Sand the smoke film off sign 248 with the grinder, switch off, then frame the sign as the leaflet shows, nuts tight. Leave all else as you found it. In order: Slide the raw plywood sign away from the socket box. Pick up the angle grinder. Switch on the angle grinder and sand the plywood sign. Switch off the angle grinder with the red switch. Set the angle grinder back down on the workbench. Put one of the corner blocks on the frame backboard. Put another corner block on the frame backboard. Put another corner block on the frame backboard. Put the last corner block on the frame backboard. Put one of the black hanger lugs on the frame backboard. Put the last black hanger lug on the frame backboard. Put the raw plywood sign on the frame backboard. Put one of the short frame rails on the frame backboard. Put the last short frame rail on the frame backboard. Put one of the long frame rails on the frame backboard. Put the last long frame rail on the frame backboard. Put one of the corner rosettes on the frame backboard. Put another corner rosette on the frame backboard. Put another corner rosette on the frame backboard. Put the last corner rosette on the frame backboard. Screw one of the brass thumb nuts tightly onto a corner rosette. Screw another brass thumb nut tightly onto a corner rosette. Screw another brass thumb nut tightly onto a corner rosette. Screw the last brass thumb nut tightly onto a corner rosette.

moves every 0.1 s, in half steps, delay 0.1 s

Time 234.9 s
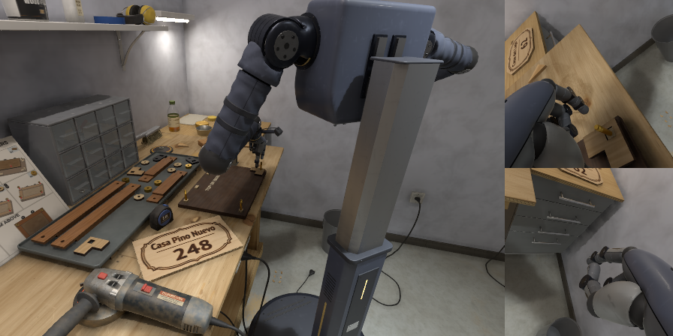C526 R621606584500600500441500581000t533578594i529609622m505540564r490538559l478537554e686519517 L512626524500600500474500404049t515497624i515410625m506456574r490460565l478460559e478582426

L466472465498474499500
L458484456498468499500
L453494452500464500500
L451498451499464502500
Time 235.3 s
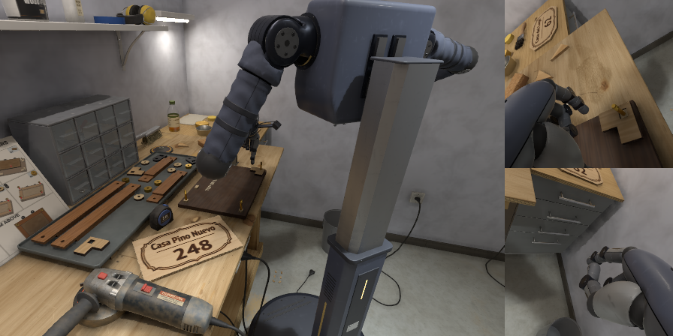C526 R621606584500600500441500581000t533578594i529609622m505540564r490538559l478537554e686519517 L504620516501600500494500400049t515497624i515410625m506456574r490460566l479461560e477581418

L451496451499464502500
L451496451500462500500
L452498449500462500500
L452498449499464502500
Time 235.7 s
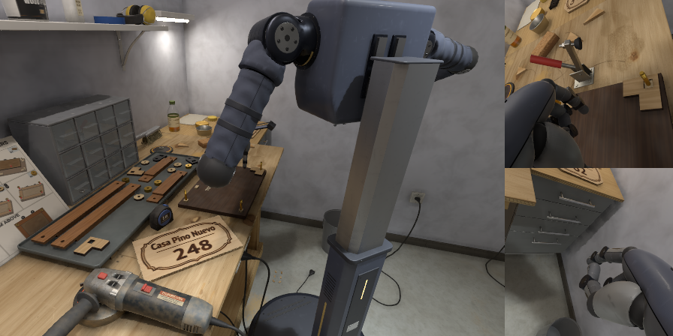C526 R621606584500600500441500581000t533578594i529609622m505540564r490538559l478537554e686519517 L493620505501600500523500403049t515497624i515410625m506456574r490460566l479461560e481579404

L452496449499464502500
L451496451499464502500
L451498451498464499500
L451498451498464499500
